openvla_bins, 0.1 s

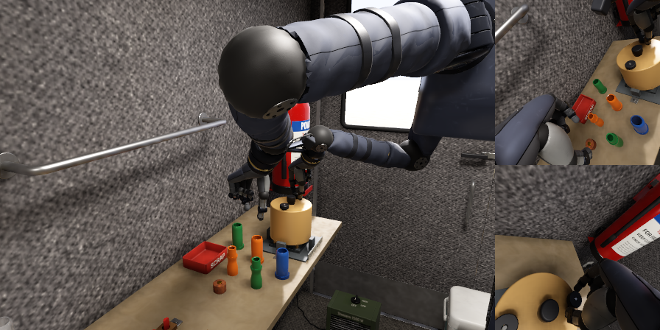R 155 89 1113, 1 96 28, -28 -26 92, 16, tips 15 25 124, 15 68 125, 7 44 65, -10 41 58, -22 40 52. L 14 105 830, 2 96 27, 52 23 -83, 29, tips 15 -17 124, 15 -77 125, 6 -44 74, -10 -40 66, -21 -39 60. Base. Camera 1305, -2 -96 -27

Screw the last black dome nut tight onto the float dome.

128 128 128 128 87 116 46 128 127 128 128 128 128 128 127 130 128 128 129 127 128 130 128 128 128 128 128 128 77 128 128 128 128 128 128 128 128 128 128 128 128 128 128 128 128 128 128
